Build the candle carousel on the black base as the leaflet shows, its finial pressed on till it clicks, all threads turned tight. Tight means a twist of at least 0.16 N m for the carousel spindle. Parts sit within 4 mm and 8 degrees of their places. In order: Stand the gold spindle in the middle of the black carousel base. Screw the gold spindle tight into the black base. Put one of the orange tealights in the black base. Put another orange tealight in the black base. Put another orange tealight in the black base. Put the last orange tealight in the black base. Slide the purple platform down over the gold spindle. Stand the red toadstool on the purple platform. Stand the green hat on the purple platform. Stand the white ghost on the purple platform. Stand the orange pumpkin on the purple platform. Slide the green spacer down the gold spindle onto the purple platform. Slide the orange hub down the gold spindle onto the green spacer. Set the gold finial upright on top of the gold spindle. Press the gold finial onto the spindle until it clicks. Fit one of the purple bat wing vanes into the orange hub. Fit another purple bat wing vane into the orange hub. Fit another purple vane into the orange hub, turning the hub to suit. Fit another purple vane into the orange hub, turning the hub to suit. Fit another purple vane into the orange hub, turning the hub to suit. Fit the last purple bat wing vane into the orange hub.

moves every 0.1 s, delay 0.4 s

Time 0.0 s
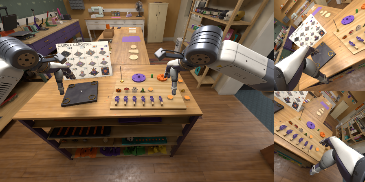C542 R536574347500600500496500600096t515488623i521606624m504606625r487607622l472604602e614554302 L417581355500600500504500400096t515512623i521394624m504394625r487393622l472396602e373578277 E498542

hold
B500501503
B500505509
B500510518
B500515528
B501520538
B502525546
B503530553
B504534560
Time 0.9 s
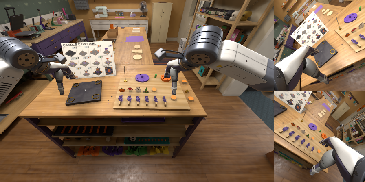C542 R536574347500600500496500600096t515488623i521606624m504606625r487607622l472604602e613554302 L417581355500600500504500400096t515512623i521394624m504394625r487393622l472396602e372578277 E498542

B506537566
B509540571
B512543576
B515544578
B518544580
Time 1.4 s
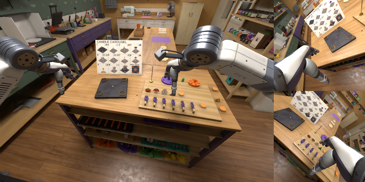C542 R536574347500600500496500600096t515488623i521606624m504606625r487607622l472604602e613554302 L417581355500600500504500400096t515512623i521394624m504394625r487393622l472396602e373578277 E498542

B521544582
B524542581
B526540579
B526536576
B527533573
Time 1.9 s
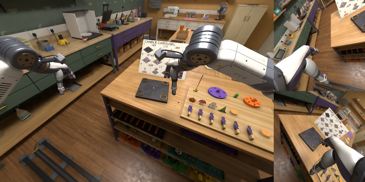C542 R536574347500600500496500600096t515488623i521606624m504606625r487607622l472604602e613554302 L417581355500600500504500400096t515512623i521394624m504394625r487393622l472396602e373578277 E498542

B527529569
B526524563
B523520557
B520517550
B518513542
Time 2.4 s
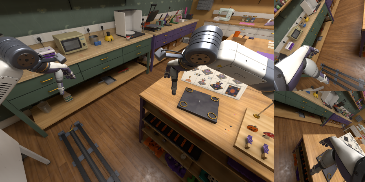C542 R536574347500600500496500600096t515488623i521606624m504606625r487607622l472604602e614554302 L417581355500600500504500400096t515512623i521394624m504394625r487393622l472396602e373578277 E498542

B515509533
B510507523
B506504514
hold
hold
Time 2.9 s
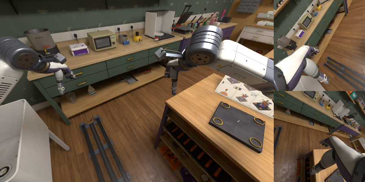C542 R537574347500600500496500600096t515488623i521606624m504606625r487607622l472604602e614554302 L417581355500600500504500400096t515512623i521394624m504394625r487393622l472396602e374578277 E498542

hold
hold
hold
hold
hold
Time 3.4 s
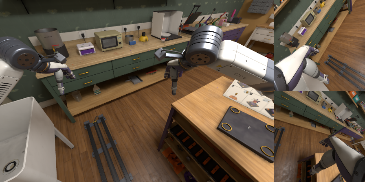C542 R536574347500600500496500600096t515488623i521606624m504606625r487607622l472604602e613554302 L417581355500600500504500400096t515512623i521394624m504394625r487393622l472396602e373578278 E498542

hold
E498500
E483499
E457497
E425495
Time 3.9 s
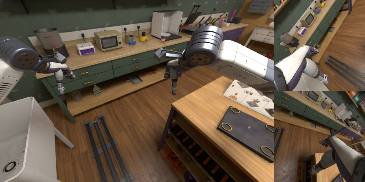C542 R536574347500600500496500600096t515488623i521606624m504606625r487607622l472604602e613554302 L417581355500600500504500400096t515512623i521394624m504394625r487393622l472396602e373578277 E498542

E394494
E370493
E353491
E346491
E349491
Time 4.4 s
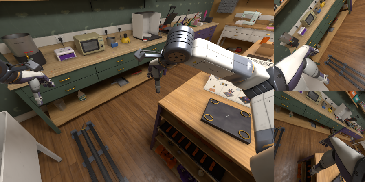C541 R505574352500600500470500595096t515488623i521606624m504606625r487607622l472604602e591554329 L387581329500600500530500405096t515512623i521394624m504394625r487393622l472396602e366579242 E482541

E362492
E384493
E415495
E450497
hold
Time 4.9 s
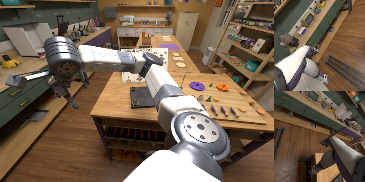C538 R417575319500600500411500545096t515488623i521606624m504606625r487607622l472604602e494555365 L352582218500600500589500455096t515512623i521394624m504394625r487393622l472396602e399579143 E437538

hold
hold
hold
hold
hold
